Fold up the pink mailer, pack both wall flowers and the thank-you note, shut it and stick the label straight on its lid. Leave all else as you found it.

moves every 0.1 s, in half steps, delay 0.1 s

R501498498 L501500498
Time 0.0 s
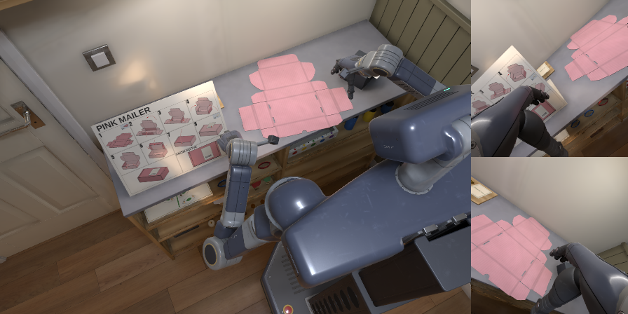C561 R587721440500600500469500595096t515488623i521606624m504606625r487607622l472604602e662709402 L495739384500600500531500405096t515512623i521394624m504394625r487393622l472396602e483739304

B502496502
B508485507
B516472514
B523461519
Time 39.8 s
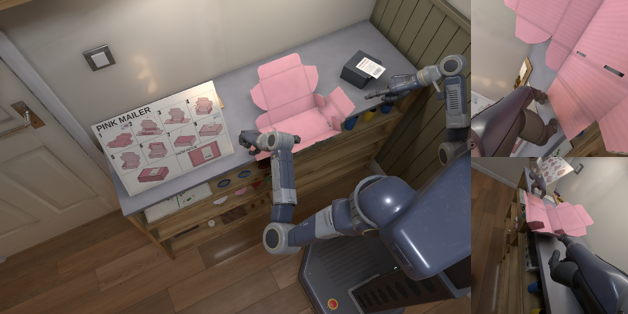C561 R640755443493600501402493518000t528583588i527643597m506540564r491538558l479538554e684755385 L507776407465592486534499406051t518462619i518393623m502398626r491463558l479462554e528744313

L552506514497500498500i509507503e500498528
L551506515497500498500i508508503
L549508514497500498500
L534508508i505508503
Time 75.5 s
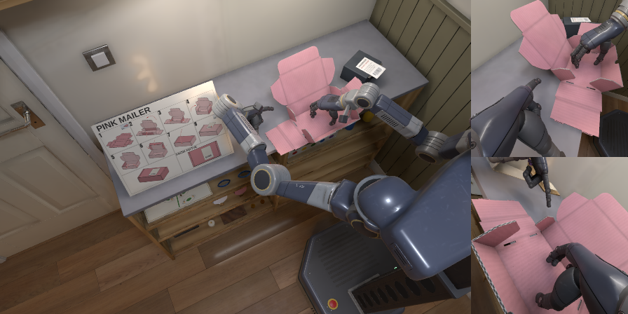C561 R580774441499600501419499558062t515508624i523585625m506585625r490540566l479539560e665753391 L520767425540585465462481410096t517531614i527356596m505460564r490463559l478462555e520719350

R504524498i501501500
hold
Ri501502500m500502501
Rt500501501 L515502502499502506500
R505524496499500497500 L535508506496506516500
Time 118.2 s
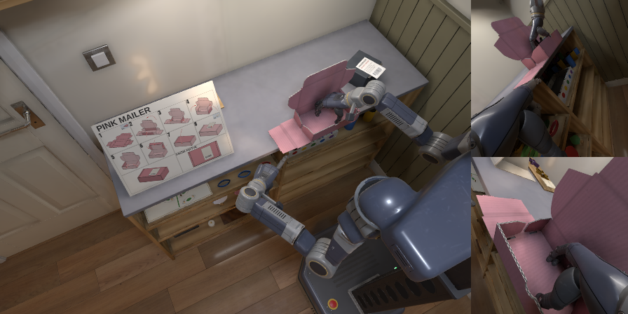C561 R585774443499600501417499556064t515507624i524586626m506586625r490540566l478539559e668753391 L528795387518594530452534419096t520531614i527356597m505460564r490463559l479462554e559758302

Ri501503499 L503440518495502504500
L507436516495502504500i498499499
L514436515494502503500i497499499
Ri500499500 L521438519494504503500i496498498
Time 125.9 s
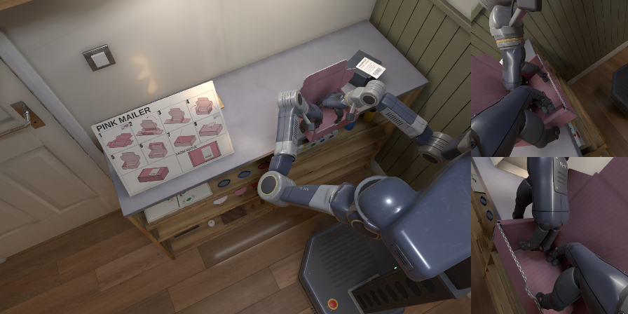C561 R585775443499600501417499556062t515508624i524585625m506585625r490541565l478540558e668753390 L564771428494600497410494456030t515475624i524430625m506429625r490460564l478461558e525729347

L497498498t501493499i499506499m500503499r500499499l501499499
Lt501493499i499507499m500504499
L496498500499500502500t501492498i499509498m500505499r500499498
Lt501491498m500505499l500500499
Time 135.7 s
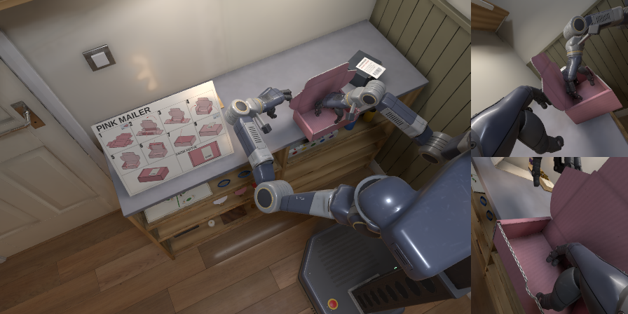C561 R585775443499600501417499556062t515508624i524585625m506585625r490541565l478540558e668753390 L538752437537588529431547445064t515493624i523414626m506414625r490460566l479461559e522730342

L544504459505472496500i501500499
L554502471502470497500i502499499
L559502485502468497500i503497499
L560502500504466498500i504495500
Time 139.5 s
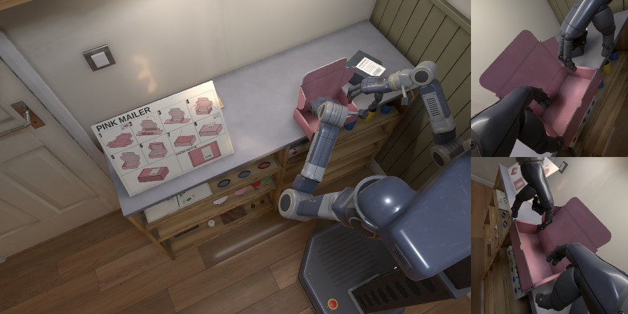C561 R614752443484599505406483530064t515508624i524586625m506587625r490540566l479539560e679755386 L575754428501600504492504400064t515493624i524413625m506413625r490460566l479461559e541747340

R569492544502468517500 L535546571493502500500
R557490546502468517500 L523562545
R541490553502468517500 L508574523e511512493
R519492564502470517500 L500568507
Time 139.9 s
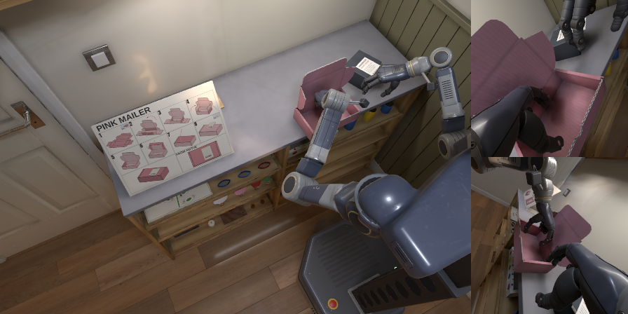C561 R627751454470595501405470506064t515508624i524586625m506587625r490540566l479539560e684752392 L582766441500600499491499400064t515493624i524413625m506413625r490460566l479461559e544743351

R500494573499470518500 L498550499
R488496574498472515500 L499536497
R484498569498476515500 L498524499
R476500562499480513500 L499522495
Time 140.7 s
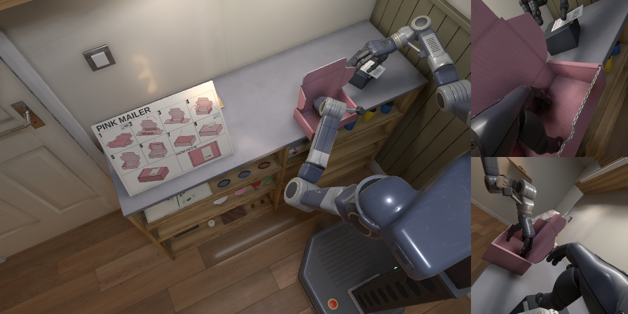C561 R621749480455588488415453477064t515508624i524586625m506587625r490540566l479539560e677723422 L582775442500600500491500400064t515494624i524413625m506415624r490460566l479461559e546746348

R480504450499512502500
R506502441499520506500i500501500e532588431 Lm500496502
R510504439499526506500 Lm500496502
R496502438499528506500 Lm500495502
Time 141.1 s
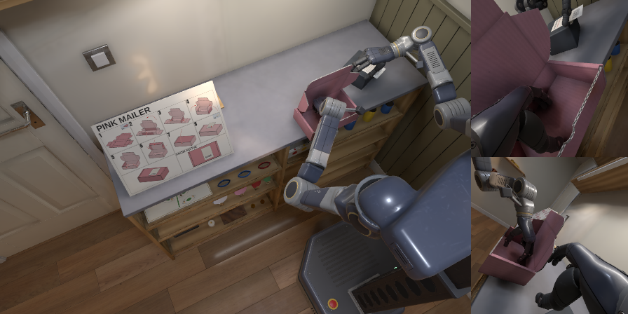C561 R616750471451587492414451486063t515508624i523585626m506587625r490540566l479539560e679735413 L582775442500600500491500400064t515494624i524413625m506415625r490460566l479461559e546745348

R483500442499530506500i502503500
R470502448500532504500 Lt501498501m500494502
R458504457500534504500i503506500 Lt501497501m500493502
R448504466500534504500i504509500
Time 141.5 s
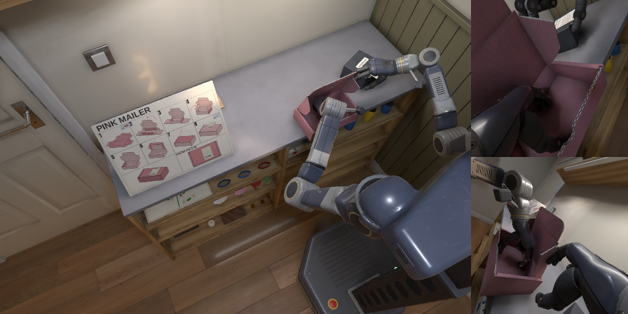C561 R613750461447585506416447508061t515508624i521580625m506587625r490540566l479539560e680751395 L582775442500600500491500400064t514494625i524413625m506416625r490460566l479461559e546745348

R446504478501532503500i504510499 L499524495m501492501
R445506487501532503500i503510499 Lt502498500i500502501m501498501
R449506496501532503500m502503501 Lt503489500i500506501m501504500r500500498l500499499
R461504512503532502500m501501500 Lt504478499i499512500m501511499r500500497l501499498
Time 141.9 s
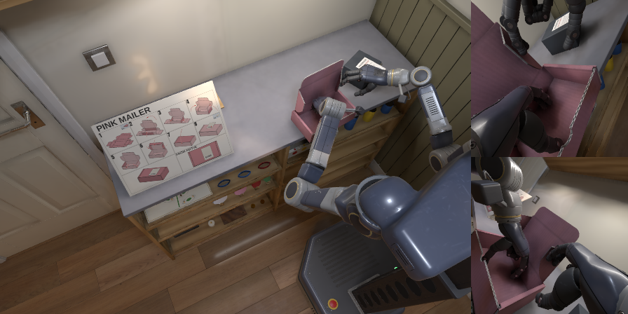C561 R603750458447583519423444530065t515508624i525589625m506586625r490540566l479539560e676757381 L581775442500600500491500400066t512495625i524414625m506414625r490460566l479461559e546745348

R475502511503522502500m501501500 Lt504470497i499514499m500514498l501500497
R489502503i500502500m501501500 Lt504473497i499512499m500511498r500500497l501500497
R509498480496504491500i499501501 Lt504478498i500506500m500501500r500500497
R527494453490504481500i499500501 Lt503490499i500498500m500495501r500500497l500500498
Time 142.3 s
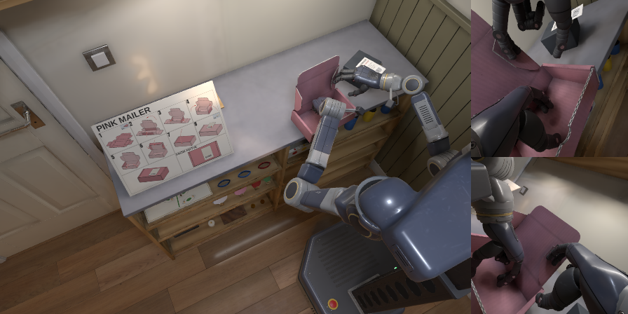C561 R599750459450582527428443540066t515508624i525590625m507586625r490540566l479539560e674759376 L581775441500600500491500400043t513484624i523424625m506427623r490460562l479461556e546745348

R534492441488506477500i499499501 Lt502500501i501494501m500492502r500500497l500500498
R534492444484506475500i499499500 Lt502504501i501492501m500493501l500500498
R533492447484506472500i499497500 Lt502507501i501492501m500495501r500499498l500499498
R529492454484506472500 Lt501508501i500492501m500495501r499499499l500499499
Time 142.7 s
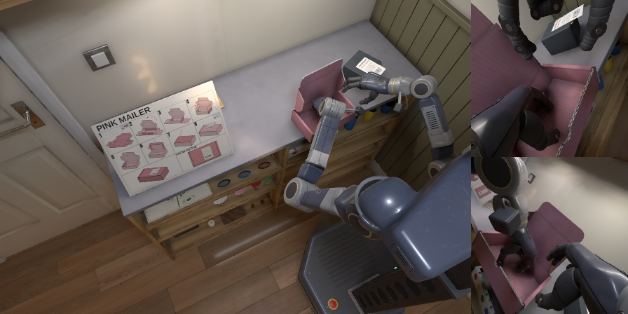C561 R607748446466592521422460548066t515507624i524589626m507587625r490540566l479539560e674760373 L581775442501600500491500400043t514480624i523424625m506420625r491460559l479461553e546745348

R520494470488504481500 Lt501509500i500492500r499498500l500499501
R509498489493500492500 Lt501509501m500496500r499499502l500500502
Lr500500503l500500503
Lt501509501i500495500
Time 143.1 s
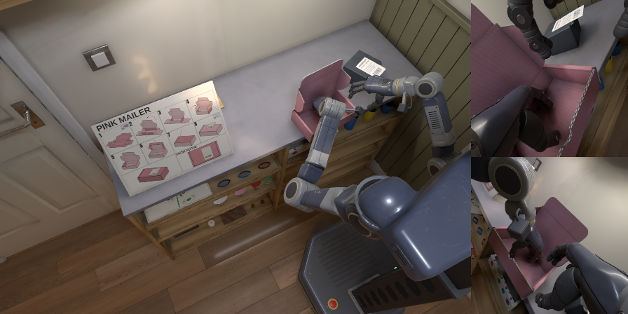C561 R611748441476596515419472552065t515507624i524587626m507587625r490540566l479539560e674759375 L581775442501600501491501400048t514482623i523419625m506418625r490459559l479460554e546745348

Lr500500502l500501502
Lm500498501r500500502l501501502
hold
R497498501 Lt501509501r500500502
Ll500500501
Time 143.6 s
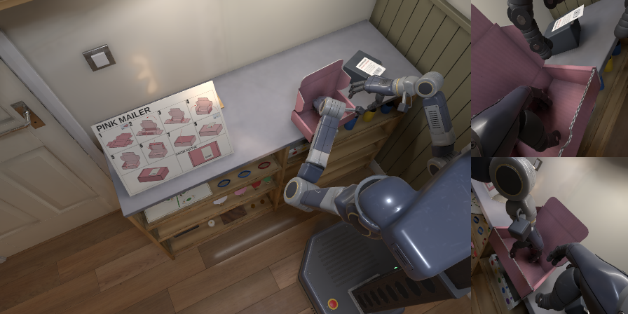C561 R611748441477596515419472552065t515507624i524587626m507587625r490540566l479539560e674759376 L581775442500600500491501400052t514483623i523415625m506416625r490459563l479461557e546745348

R498500499
hold
hold
R514504515502486504500 L500526491
R528508532505470507500 L500528491
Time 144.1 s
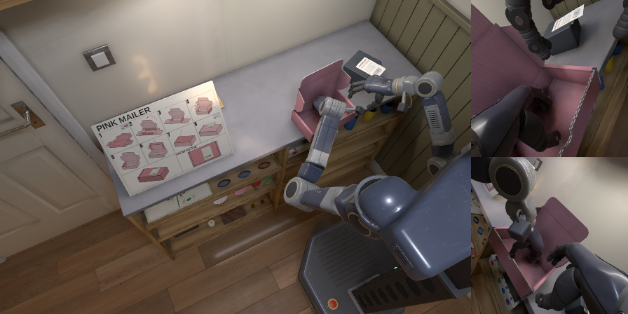C561 R610748441476596514418472550065t515507624i524587626m507587625r490540566l479539560e674759376 L582775442500600501491501400052t514483624i523415625m506416625r490459564l479461558e546745348

R533508539504466509500
R531506538504466509500
R526506540503464511500
R516508544505466512500
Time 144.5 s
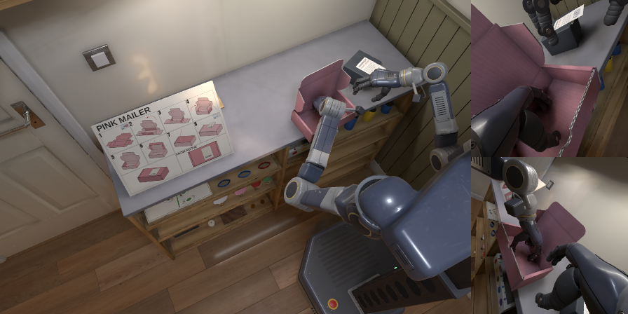C561 R617749449466594510410465527064t515507624i524587626m507587625r490540566l479539560e677757382 L582775442500600501491501400052t514483623i523415625m506416625r490459564l479461558e546745348

R505508547504466514500
R495508550501466514500
R481506554501468514500
R471506546501474514500
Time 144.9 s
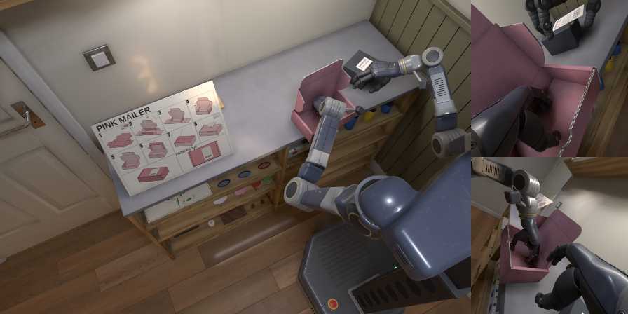C561 R618751458456590503410456505064t515507624i524587626m507587625r490540566l479539560e679751394 L582775442500600501491501400052t514483623i523415625m506417625r490459564l479461558e546745348

R465506512500496512500e496496507
R461506475500522509500
R457504459500534507500
R452502463501534505500
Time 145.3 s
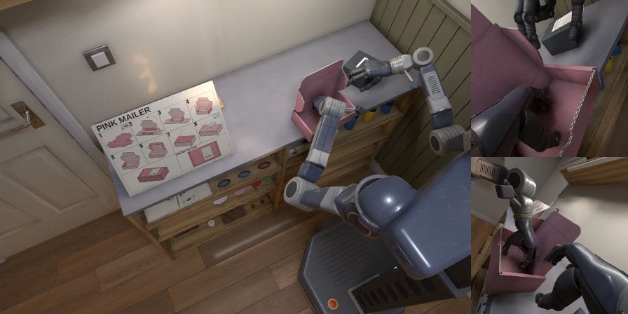C561 R611752462448586501414448502064t515507624i523586626m507587625r490540566l479539560e677750396 L582775442500600500491500400052t514484624i523415625m506417625r490459564l479461558e546745348

R448502477501534505500
R446504490501534505500m500501500
R451504504502536504500
R460502514502534504500
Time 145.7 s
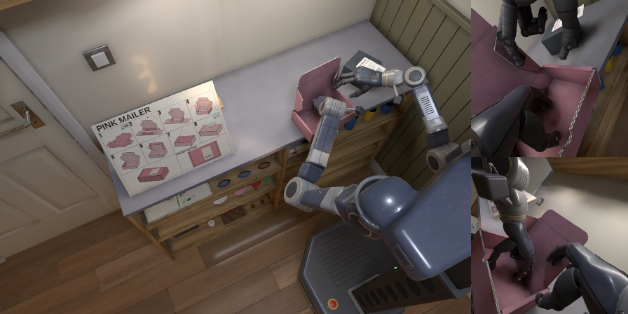C561 R599752458447583518421444526064t515507624i523587626m506585625r490540566l479539560e674757382 L582775442500600500491500400052t514483624i523414625m506417625r490459564l479461558e546745348

R475502511501520503500m500502500
R494500499500508500500
R518496473496504491500m500504501
R535492451490504481500m500504501
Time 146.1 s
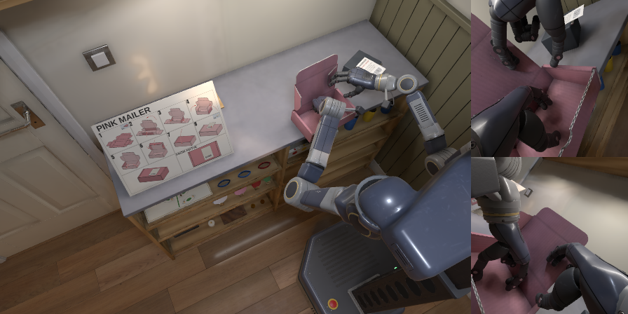C561 R595752459449582525426443536063t515507624i523587626m506584625r490540566l479539560e672758378 L582775442500600500491500400052t514483624i523414625m506417625r490459564l479461558e546745348

R540490442487506474500m500503500
R538492446486506471500
R535492451485506470500
R531492458485506473500m500499500
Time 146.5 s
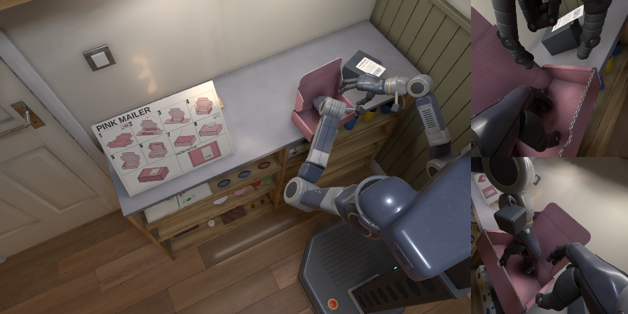C561 R604750447466592519419461544065t515507624i524587626m506589625r490540566l479539560e673759374 L582775442500600500491501400052t514483624i523414625m506417625r490459564l479461558e546745348

R518494473491502483500m500498500
R506498490495500493500
hold
hold
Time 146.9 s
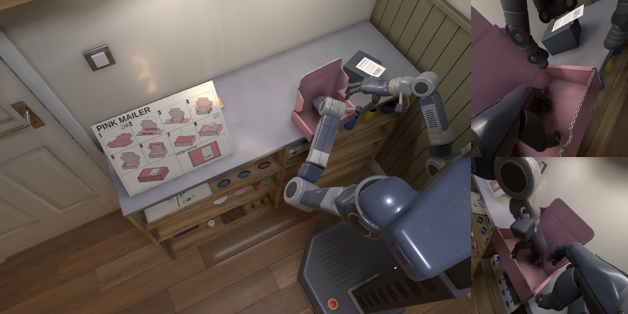C561 R608749442476596514417472548064t515508624i524587626m506587625r490540566l479539560e673759376 L582775442500600500491500400052t514483624i523414625m506417625r490459564l479461558e546745348

hold
hold
Re510498503
Re520496509
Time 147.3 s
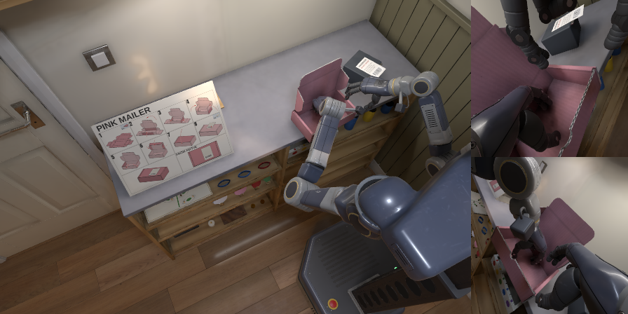C561 R608750442476596514416473548064t515508624i524587626m506587625r490540566l479539560e673759376 L581775442500600500491500400052t514483624i523414625m506417625r490459564l479461558e546745348

R499500502e527496513
Re531494515
R500500500e533492514
Re535490515
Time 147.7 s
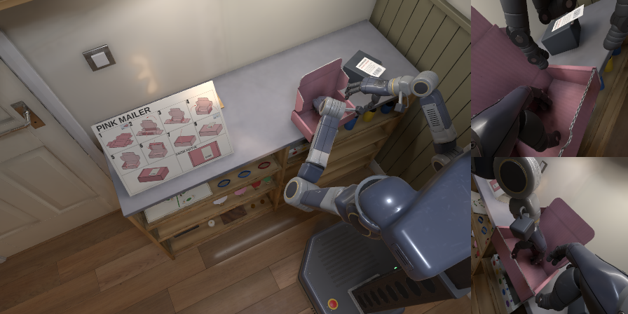C561 R608750442477596514416473548064t515508624i524587626m506587625r490540566l479539560e678758379 L582775442500600500491500400052t514483624i523414625m506417625r490459564l479461558e546745348

Re537490516
Re539486520
Re543484522
Re546480524
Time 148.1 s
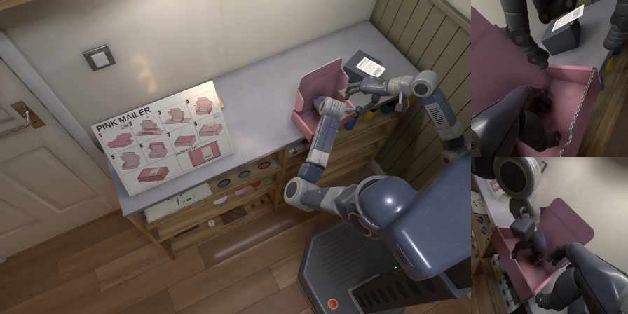C561 R608750442476596514416473548064t515508624i524587626m506587625r490540566l479539560e686755383 L582775442500600500491500400052t514483624i523414625m506417625r490459564l479461558e546745348

R500500500e539482520
Re519490511
hold
hold
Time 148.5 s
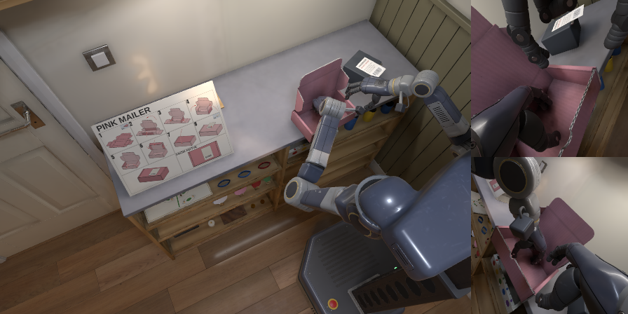C561 R608750442476596514416473548064t515508624i524587626m506587625r490540566l479539560e694752387 L582775442500600500491500400052t514483624i523414625m506417625r490459564l479461558e546745348

R530494496494508490500 L499504495500496500500
R561488494488518481500 L499482495503492499500
R581490496488518481500 L498476496512484500500m500498500l500500501
R593496495490512485500 L498480496518474501500t501503500i501499500r500500502l500500502
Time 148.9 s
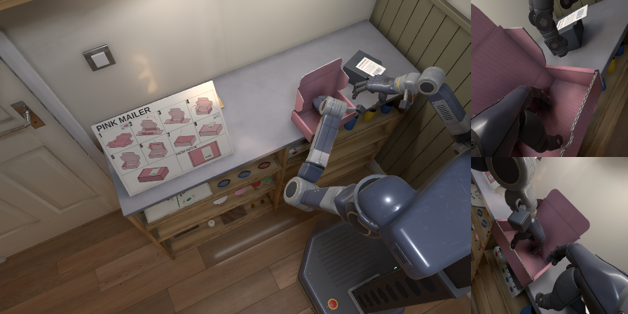C561 R617749441485598510419483556064t515508624i524587626m506587625r490540566l479539560e695751388 L581773442500600502495502400061t514491624i523414625m506415626r490459564l479461558e546746348

R597500496493508489500e531498474 L499490495521470500500
R595502499495506493500e530500468 L500496496520470502500
R594506501495504493500e524502466 L498498499519470504500r500501500
R596508502495504493500e521500468 L500498500520470505500
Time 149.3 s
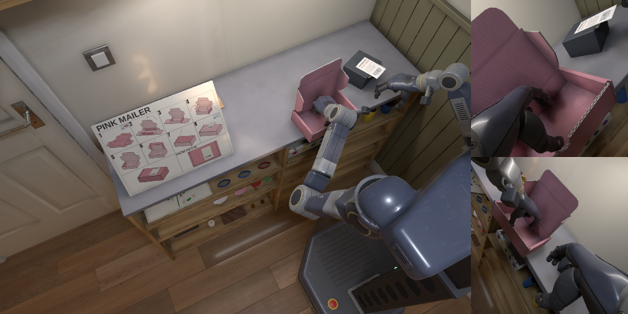C561 R635749441492600506421490561064t515508624i524587626m506587625r490540566l479539560e701751382 L581771442498599514515515402064t515493624i524413625m506414625r490459566l478461560e550750343

R596506502494504494500 L498500499519470506500
R594504501494504494500 L496498502518472505500
R594506501495504493500 L487498518511484504500
R587506501495504493500 L476500534
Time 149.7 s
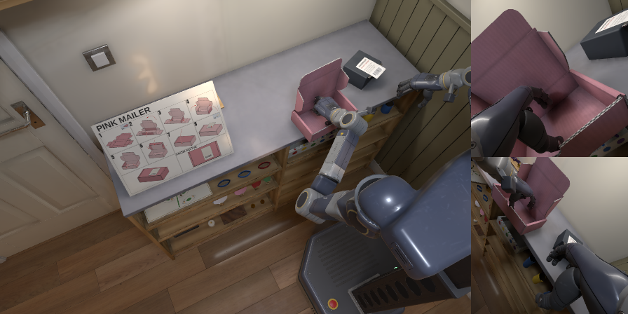C561 R659750442497600502423497564064t515508624i524587626m506587625r490540566l479539560e705751375 L580770444489595528536530412064t515493624i524413625m506414625r490460566l478461560e555753341

R553502500 L469498542e482478531
L469500542e480478530
L470500540
L472498541
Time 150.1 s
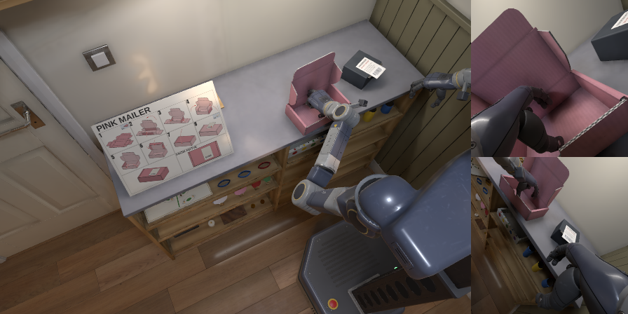C561 R669751442499600500424500565064t515507624i524587626m506587625r490540566l479539560e708750373 L574770452488595528536531412064t515493624i524413625m506414625r490460566l478461560e552749347

L474496545
L476498546
R499500497 L478500547500498500500
L478498547
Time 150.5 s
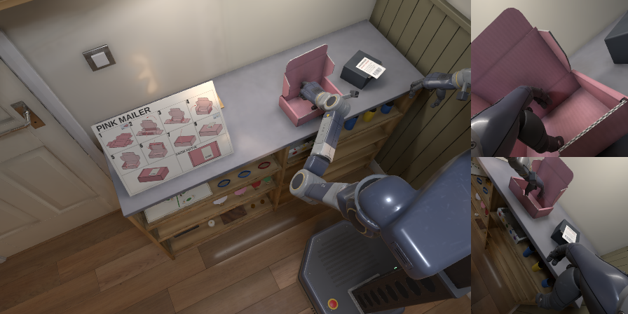C561 R669751442500600500424500565064t515508624i524587626m506587625r490540566l479539560e708750373 L568770464488595528536530412064t515493624i524413625m506414625r490460566l478461560e551744354

L478498547503498499500
L478498547
L478498547500498500500
L480498544500498500500
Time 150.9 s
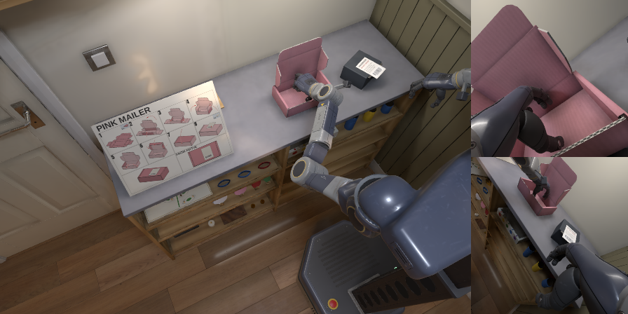C561 R669751442500600500424500565064t515508624i524587626m506587625r490540566l479539560e708750373 L563770475488595528538530413064t515493624i524413625m506414625r490460566l478461560e552738362

L487498527
L494498503
L497490485495510497500e482496495
L493484475487522495500
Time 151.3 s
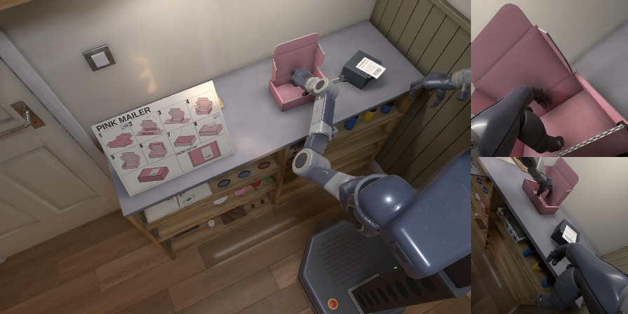C561 R669751442500600500424500565064t515508624i524587626m506587625r490540566l479539560e708750373 L561770480489596527538529412064t515493624i524413625m506414625r490460566l478461560e553734367

L491470479481526494500
L493462484476526493500
L495456485475526495500
L495456481475526495500
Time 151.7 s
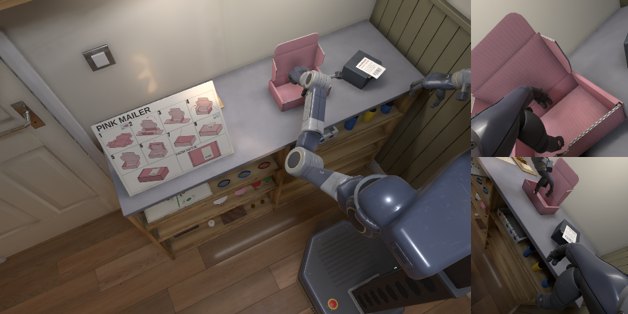C561 R669751442500600500424500565064t515507624i524587626m506587625r490540566l479539560e708750373 L560764475497599514521514403064t515493624i524413625m506414625r490460566l478461560e547730367

L492456458480522495500
L489458434486514497500
L486466416494506499500
L484474408500502500500e462538441
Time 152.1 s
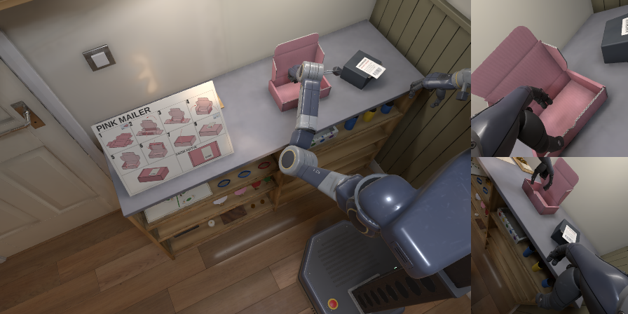C561 R669751442500600500424500565064t515508624i524587626m506587625r490540566l479539560e708750373 L559755465500600501507501400064t515493624i524413625m506414625r490460566l478461560e542727367

L479482403504500500500e467546428
L478486402509498500500e478550421
L475488403511498501500
L475492403511498501500
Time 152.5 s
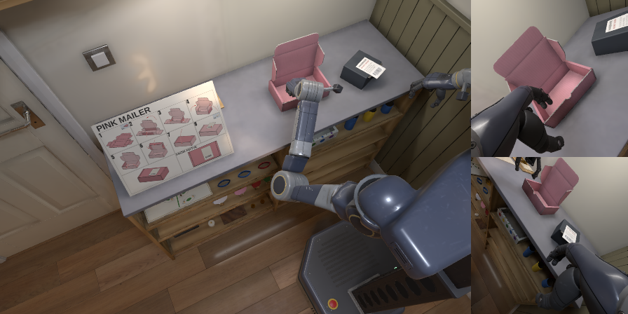C561 R669751442500600500424500565064t515508624i524587626m506587625r490540566l479539560e708750373 L554751444500600507507507400064t515493624i524413625m506414625r490460566l478461560e536737351

L472492404512498500500
L474490404512498500500
L474490404512498500500
L475492403511498501500
